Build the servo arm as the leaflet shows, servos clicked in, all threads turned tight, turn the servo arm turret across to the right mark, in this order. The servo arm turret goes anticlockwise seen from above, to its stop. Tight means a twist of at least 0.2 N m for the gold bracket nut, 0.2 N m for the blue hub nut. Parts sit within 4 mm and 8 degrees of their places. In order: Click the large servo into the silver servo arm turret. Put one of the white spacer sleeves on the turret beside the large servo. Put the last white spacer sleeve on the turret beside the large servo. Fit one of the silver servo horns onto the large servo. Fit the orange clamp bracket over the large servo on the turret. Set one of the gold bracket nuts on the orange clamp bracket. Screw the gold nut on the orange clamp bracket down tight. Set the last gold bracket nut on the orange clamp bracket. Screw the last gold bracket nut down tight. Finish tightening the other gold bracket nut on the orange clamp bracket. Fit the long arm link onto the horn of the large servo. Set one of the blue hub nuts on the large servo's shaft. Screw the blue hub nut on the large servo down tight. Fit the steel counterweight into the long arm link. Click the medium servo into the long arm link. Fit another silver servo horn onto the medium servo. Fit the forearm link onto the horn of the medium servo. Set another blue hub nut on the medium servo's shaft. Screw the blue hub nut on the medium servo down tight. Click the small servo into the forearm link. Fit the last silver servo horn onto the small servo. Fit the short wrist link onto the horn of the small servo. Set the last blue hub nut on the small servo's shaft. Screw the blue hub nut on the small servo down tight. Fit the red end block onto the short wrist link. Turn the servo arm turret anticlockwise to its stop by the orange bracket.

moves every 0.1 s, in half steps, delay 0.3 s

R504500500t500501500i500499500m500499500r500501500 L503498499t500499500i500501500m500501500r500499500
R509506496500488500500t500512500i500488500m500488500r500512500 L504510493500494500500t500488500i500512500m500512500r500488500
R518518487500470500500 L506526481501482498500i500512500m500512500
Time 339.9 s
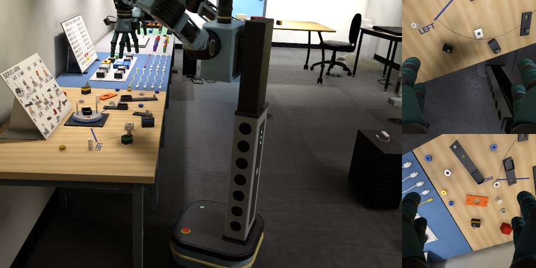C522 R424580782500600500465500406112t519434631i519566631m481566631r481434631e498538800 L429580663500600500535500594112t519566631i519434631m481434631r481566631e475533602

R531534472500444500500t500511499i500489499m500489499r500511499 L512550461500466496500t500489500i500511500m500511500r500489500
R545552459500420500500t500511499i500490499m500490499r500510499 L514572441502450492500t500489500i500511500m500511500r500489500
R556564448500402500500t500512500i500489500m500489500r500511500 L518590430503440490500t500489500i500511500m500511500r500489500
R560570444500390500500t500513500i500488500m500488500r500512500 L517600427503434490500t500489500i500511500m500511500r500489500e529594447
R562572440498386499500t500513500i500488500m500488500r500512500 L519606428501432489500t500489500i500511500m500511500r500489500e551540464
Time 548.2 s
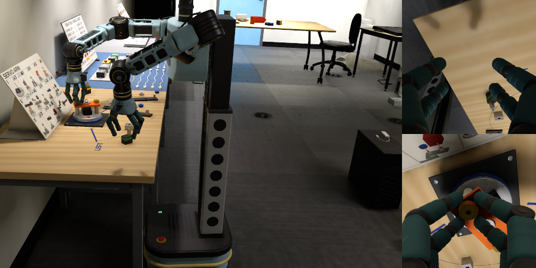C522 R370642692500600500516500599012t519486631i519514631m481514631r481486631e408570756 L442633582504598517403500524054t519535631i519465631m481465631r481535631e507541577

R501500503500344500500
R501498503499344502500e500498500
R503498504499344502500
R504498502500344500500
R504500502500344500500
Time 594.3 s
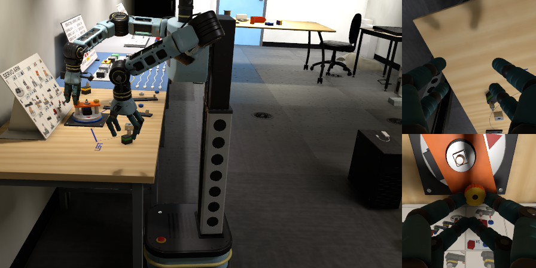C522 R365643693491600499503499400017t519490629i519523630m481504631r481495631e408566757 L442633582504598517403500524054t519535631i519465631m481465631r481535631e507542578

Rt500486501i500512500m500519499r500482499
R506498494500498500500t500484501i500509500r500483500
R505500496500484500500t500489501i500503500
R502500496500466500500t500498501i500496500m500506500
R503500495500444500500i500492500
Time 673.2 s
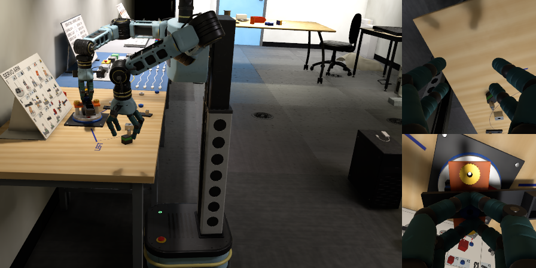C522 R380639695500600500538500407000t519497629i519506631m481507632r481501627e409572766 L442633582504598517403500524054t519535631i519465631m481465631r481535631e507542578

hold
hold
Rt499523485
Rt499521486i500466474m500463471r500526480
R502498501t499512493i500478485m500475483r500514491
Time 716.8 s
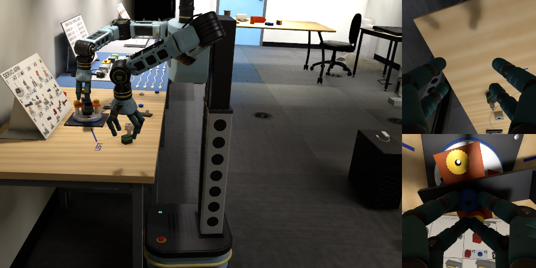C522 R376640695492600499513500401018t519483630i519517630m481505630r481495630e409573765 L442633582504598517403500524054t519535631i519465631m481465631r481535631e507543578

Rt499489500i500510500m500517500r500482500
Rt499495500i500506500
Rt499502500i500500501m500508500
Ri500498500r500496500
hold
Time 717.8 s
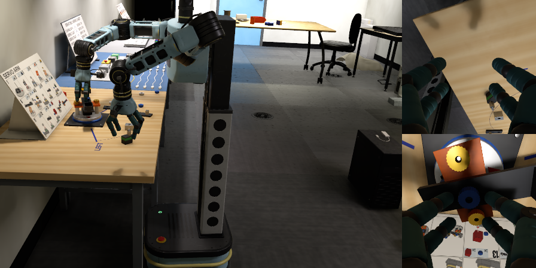C522 R376640695492600499512500401036t518474631i519526631m481525631r481475631e409573765 L442633582504598517403500524054t519535631i519465631m481465631r481535631e507542578

hold
hold
hold
hold
R514488496500492500500t500494499i500506500m500507500r500494500
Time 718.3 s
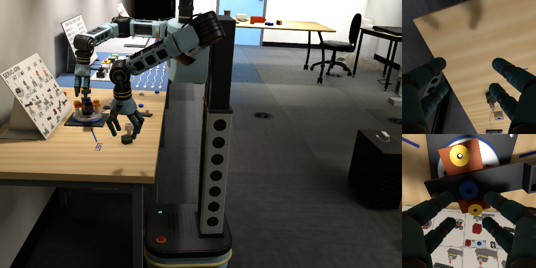C522 R376634695492600499512500401037t519474631i519526631m481525631r481474631e409570766 L442633582504598517403500524054t519535631i519465631m481465631r481535631e507542578

R529480488500480500500
R560478473499456502500t500496500
R589486462500436500500
R614498450500418500500
R624510444500408500500
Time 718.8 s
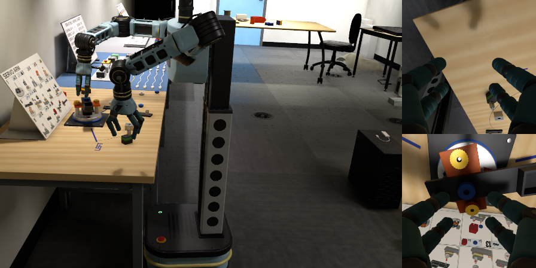C522 R378632693492600499519500402046t519469631i519531631m481530631r481470631e409570766 L442633582504598517403500524054t519535631i519465631m481465631r481535631e507542578

R627524442500406500500
R627538442501406498500
R624554444501410498500
R621566445501412498500
R615572449498416499500
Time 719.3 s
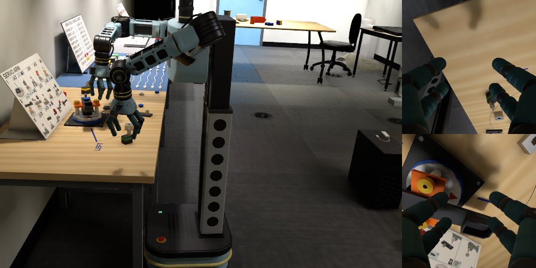C522 R398633684493600495565501424048t519468631i519532631m481532631r481469631e409569763 L442633582504598517403500524054t519535631i519465631m481465631r481535631e507543578

R606568451498422499500e505530437
R590556460498434499500
R569544469498450499500
R544528483498468499500
hold
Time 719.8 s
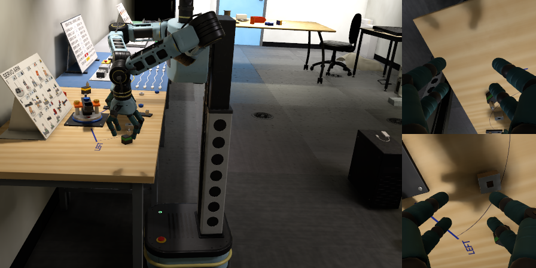C522 R424647671498600492598501481048t519468631i519532631m481532631r481469631e409576750 L442633582504598517403500524054t519535631i519465631m481465631r481535631e507542578

hold
hold
hold
hold
R501512503
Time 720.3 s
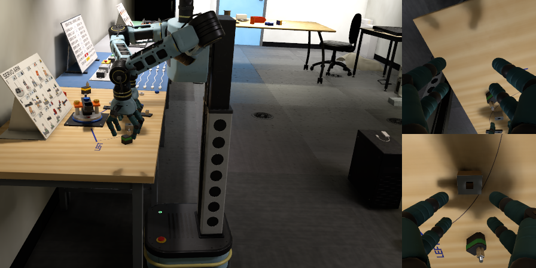C522 R431651668500600491600500499048t519468631i519532631m481532631r481469631e410579744 L442633582504598517403500524054t519535631i519465631m481465631r481535631e507542578

R501524503500502500500
R503538504
R503542504500502500500
R503540504
R503536504500502500500
hold
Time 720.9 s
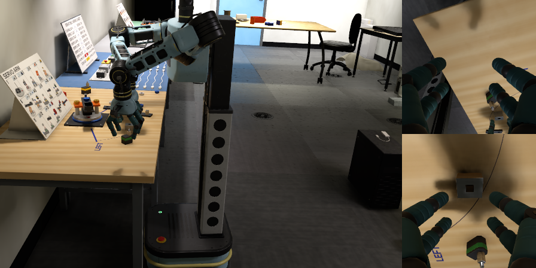C522 R431655668500600492600500499048t519468631i519532631m481532631r481469631e410580744 L442633582504598517403500524054t519535631i519465631m481465631r481535631e507542578

R504512502
hold
hold
hold
Rt500506500i500494500m500494500r500505500
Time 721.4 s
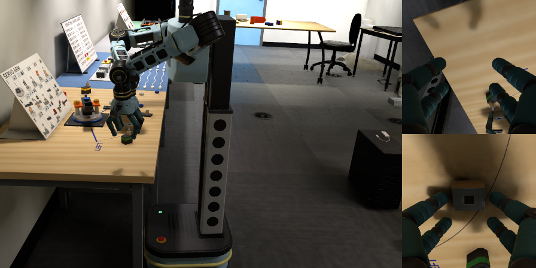C522 R431661668500600492600500498048t519468631i519532631m481532631r481469631e411584743 L442633582504598517403500524054t519535631i519465631m481465631r481535631e507542578

Rt500512500i500488500m500488500r500511500
Rt500512499i500488500r500511500
Rt500502500i500497500m500497500r500503500
Rt500505498i500491497m500493498r500507498
Rt500511495i500481493m500485494r500515494
R499496502t500515494i500477491m500481492r500519492
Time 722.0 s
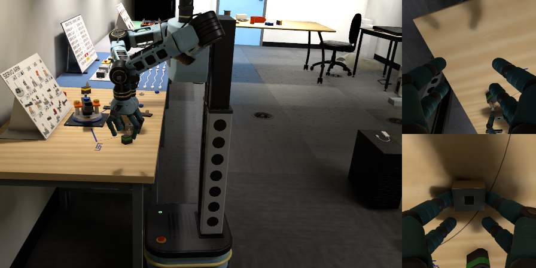C522 R431661668500600492600500498032t519476631i519525631m481523631r481477631e411584743 L442633582504598517403500524054t519535631i519465631m481465631r481535631e507542578

R498480504500498500500m500486494r500514494
R493462508500490500500t500517495i500474490m500490496r500510496
R484450521502464501500m500494498r500506498
R471448532502432501500
R458448543500404500500
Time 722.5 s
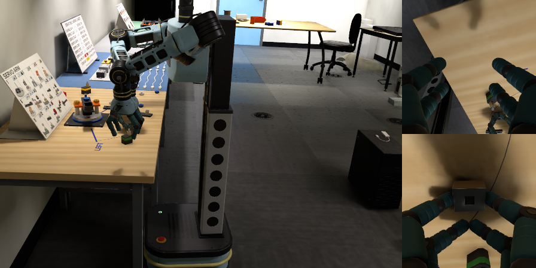C522 R431661668500600492600500498030t519477630i519524631m481507625r481493625e411583744 L442633582504598517403500524054t519535631i519465631m481465631r481535631e507542578

R450448550500390500500
R445448554500384500500
R443446555502380501500
R444446556502380501500
R445446554502380501500
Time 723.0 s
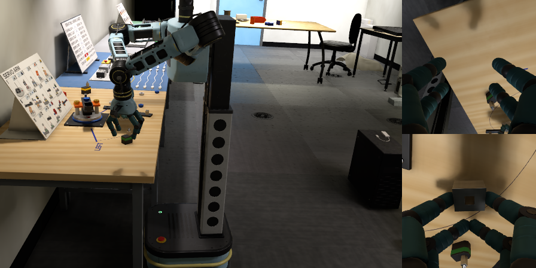C522 R425651674504600493590500543030t519478630i519524631m481506625r481494625e409576751 L442633582504598517403500524054t519535631i519465631m481465631r481535631e507542578

R445446554502380501500
R445446554502378501500
R445448554502378501500
R445454554503380499500
R445462554503380499500
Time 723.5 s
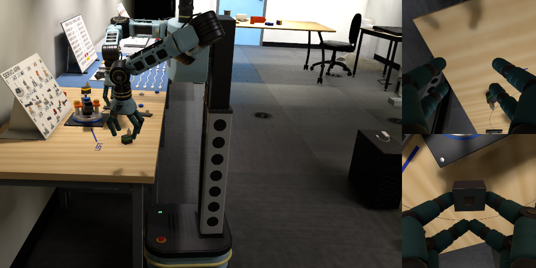C522 R413640685507600498529500596030t519478630i519524631m481506625r481494625e409570762 L442633582504598517403500524054t519535631i519465631m481465631r481535631e507542578

R444472556501380498500
R446478557500380500500
R446482557500380500500e508490532
R447486555502380501500e509488530
R448488554502380501500e508492527
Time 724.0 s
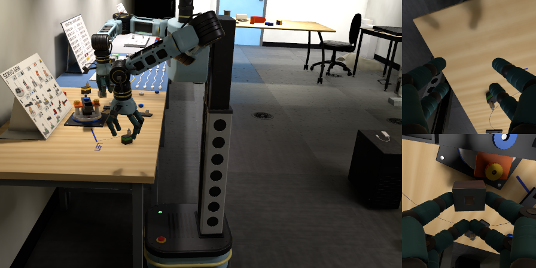C522 R402632695507600504454499589030t519478630i519524631m481506625r481494625e410566769 L442633582504598517403500524054t519535631i519465631m481465631r481535631e507542578

R449490552502384501500e511492531
R453492549502390501500
R461494542500408500500
R468494533500428500500
R481496522500456500500
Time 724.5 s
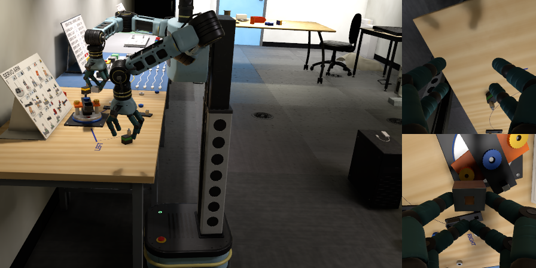C522 R390629707501600508401500516030t519478630i519524631m481506625r481494625e412565776 L442633582504598517403500524054t519535631i519465631m481465631r481535631e507542578

hold
hold
hold
hold
R488502498
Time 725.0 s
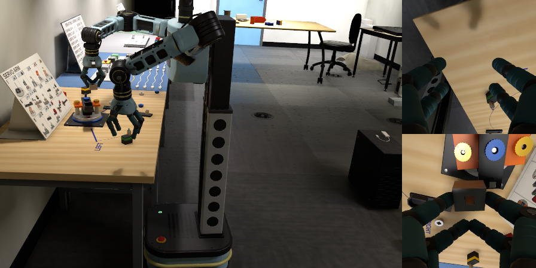C522 R384628713497600508405500470030t519478630i519524631m481506625r481494625e413564780 L442633582504598517403500524054t519535631i519465631m481465631r481535631e507542578

R474506493
R461510488
R458514486
R466516491
R480516496
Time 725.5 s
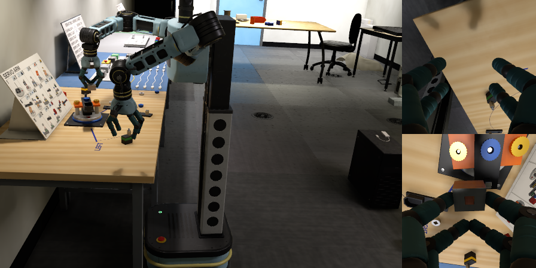C522 R382629713497600508405500469030t519478630i519524631m481506625r481494625e413565779 L442633582504598517403500524054t519535631i519465631m481465631r481535631e507542578

R491510500
hold
hold
R502500501
hold
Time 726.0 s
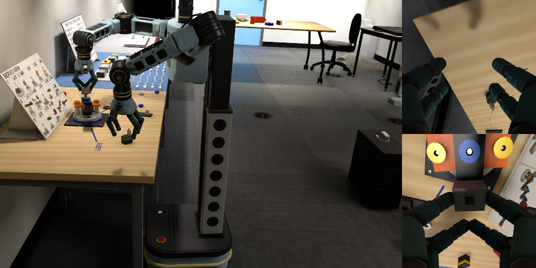C522 R375632711497600508405500469030t519478630i519524631m481506625r481494625e411567774 L442633582504598517403500524054t519535631i519465631m481465631r481535631e507542578

hold
R504498502497502501500
R504502502
R503510504
R501516503
R501514503
R502508501
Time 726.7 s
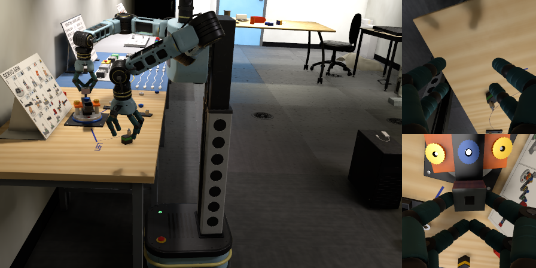C522 R375633711497600508405499469030t519478630i519524631m481506625r481494625e411567774 L442633582504598517403500524054t519535631i519465631m481465631r481535631e507542578

hold
hold
hold
R504506502
R502514501t500516496i500474489m500495498
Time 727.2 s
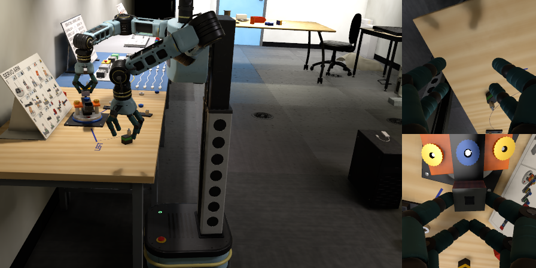C522 R375635711497600507405499470030t519478630i519524631m481506625r481494625e411568774 L442633582504598517403500524054t519535631i519465631m481465631r481535631e507542578

R501518503
R501518503
hold
hold
R504500502
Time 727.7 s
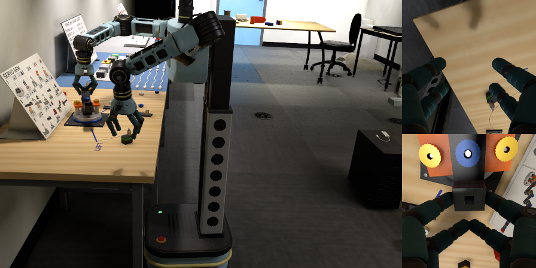C522 R375637711497600507405499470030t518477631i519524631m481506625r481494625e411569774 L442633582504598517403500524054t519535631i519465631m481465631r481535631e507542578

Rt500515495i500475490r500505498
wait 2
Rt500508498i500487496m500498499r500502499
Rt500500501i500499500m500500499r500500499
Rt500498500i500502500m500502500r500498500
Rt500496500i500503500m500504501r500496501
Rt500491499i500509500m500515503r500485503
Ri500509500m500518504r500482504
Rt500496500i500504500m500517504r500483504
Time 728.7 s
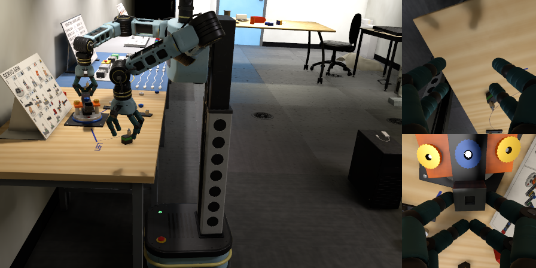C522 R375638711497600507405499470033t518476632i519525631m481507625r481493625e411570774 L442633582504598517403500524054t519535631i519465631m481465631r481535631e507542578

Ri500499500m500511503r500489503
R501492503t500501500m500507502r500493502
R501482503r500496501
R501470503
R502462501
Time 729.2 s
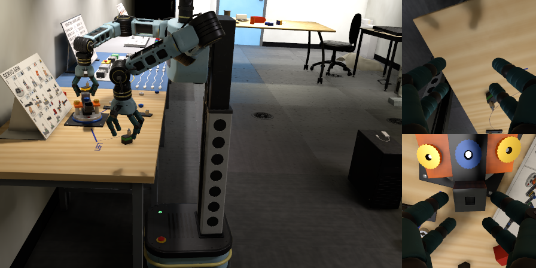C522 R375639711497600507405499470049t518468631i519533631m481527630r481473630e411570774 L442633582504598517403500524054t519535631i519465631m481465631r481535631e507542578

R502464501m500501500r500499500
hold
hold
R503496504
hold
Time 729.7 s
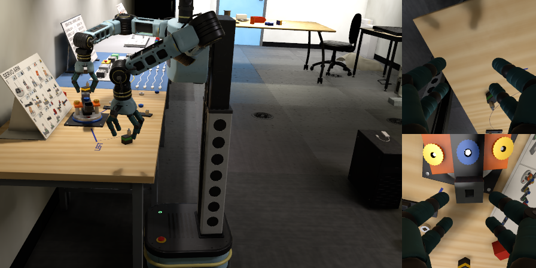C522 R375633711497600507405499470047t518469631i519531631m481530631r481470631e411568775 L442633582504598517403500524054t519535631i519465631m481465631r481535631e507542578

hold
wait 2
R502492508500514500500t500511500i500488500m500489500r500511500
R503486520500530500500t500504499i500494499m500494499r500506499
R504486539500558500500t500503500i500496500m500496500r500504500
R508492557500584500500t500504500i500495500m500495500r500505500
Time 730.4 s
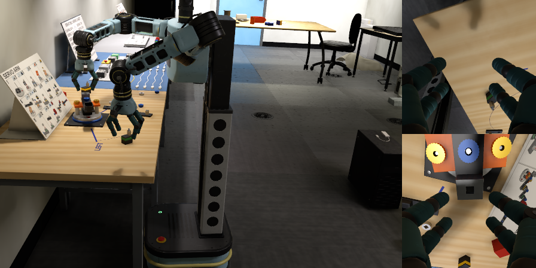C522 R375632711497600507405499470046t518469631i519531631m481530631r481470631e411567775 L442633582504598517403500524054t519535631i519465631m481465631r481535631e507542578

R507500570500606500500t500504500i500496500e518492546
R507504579500618500500t500504500i500496500e521496550
R503506582500622500500t500504499i500493498m500493498r500507498
R502508581500624500500t500510497i500484495m500484495r500515495
R502510581500626500500t500501500i500497499m500497499r500503499
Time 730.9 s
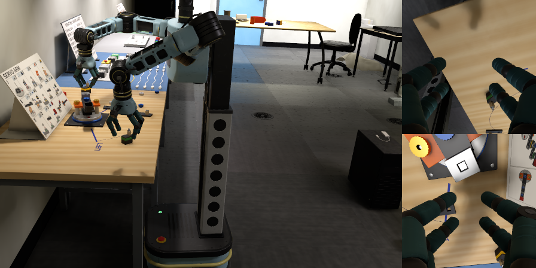C522 R376630718500600508401499511028t518478631i519522631m481522631r481478631e413566781 L442633582504598517403500524054t519535631i519465631m481465631r481535631e507542578

R500510580501626498500i500505502m500505502r500495502
R498510579501626498500t500496502i500508503
R496510578500624500500
R496510578500624500500e538500548
R494510579500626500500
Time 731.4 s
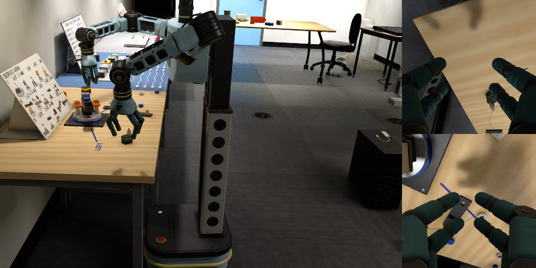C522 R376632736507600504453500588019t518481630i519517630m481516630r481484630e419567792 L442633582504598517403500524054t519535631i519465631m481465631r481535631e507542578

R491510579500626500500
R489510578500626500500
R487512577502624501500
R486512576502624501500
R484510576500626500500
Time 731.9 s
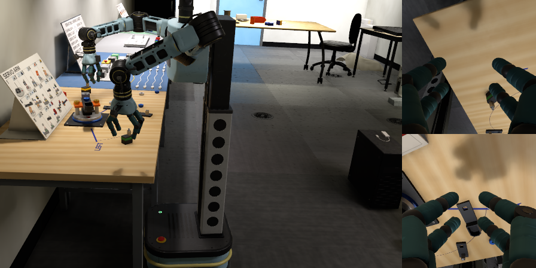C522 R375634750508600497531500595023t518480631i519519631m481519631r481481631e427568802 L442633582504598517403500524054t519535631i519465631m481465631r481535631e507542578

R482510575500626500500e529500522
R480510574500626500500
R479510573500624500500
R477510572500624500500
R475510571500626500500
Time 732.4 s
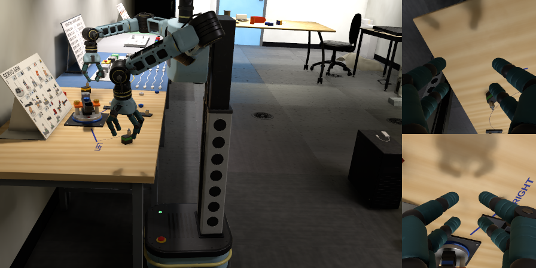C522 R371637767502600492596500527023t518480631i519519631m481519631r481481631e434569809 L442633582504598517403500524054t519535631i519465631m481465631r481535631e507542578

R472510572502626501500
R471510571502626501500
R467508569502624501500
R467510569501626503500e491498495
R464510567501626503500e482498490
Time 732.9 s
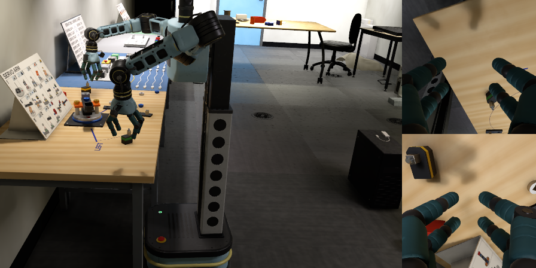C522 R366639780497600493587499450023t518480631i519519631m481519631r481480631e438570812 L442633582504598517403500524054t519535631i519465631m481465631r481535631e507542578

R463510568501624503500e476498485
R462508566502620501500
R462508561502614501500
R468506551502598501500
R476506539501576503500
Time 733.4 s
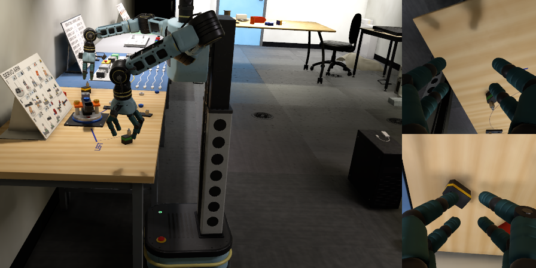C522 R358641794492600499516500401023t518480631i519519631m481519631r481480631e436570810 L442633582504598517403500524054t519535631i519465631m481465631r481535631e507542578

R487502525501548503500
hold
hold
hold
hold
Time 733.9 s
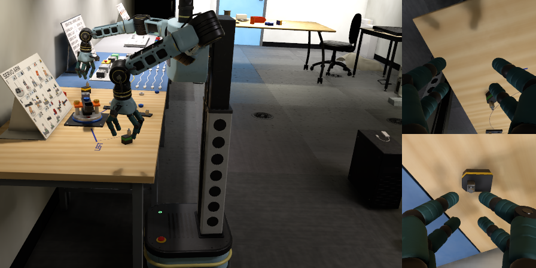C522 R352643804493600504451500413023t518480631i519519631m481519631r481480631e431571806 L442633582504598517403500524054t519535631i519465631m481465631r481535631e507542578

hold
hold
R503498499
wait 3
R497512496
R496524495498498499500
R496538495
R499544497
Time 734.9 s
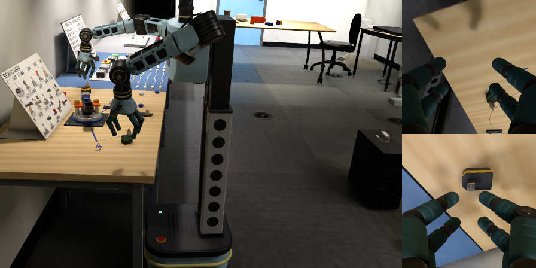C522 R351643804493600505450500414023t518480631i519519631m481519631r481480631e430571806 L442633582504598517403500524054t519535631i519465631m481465631r481535631e507542578

R501544498
R502538501
R502524501
R503512499
hold
